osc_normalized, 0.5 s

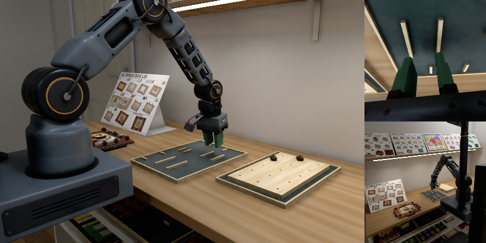R 579 -7 864, 20 3 -98, -12 99 0, 30. Base. Camera -180 -663 1165, 66 71 -22, 73 -68 -1

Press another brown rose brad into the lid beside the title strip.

[0.355, -0.646, 0.007, 0.015, -0.075, 0.036, 0.36, 0.000, 0.000, 0.000]
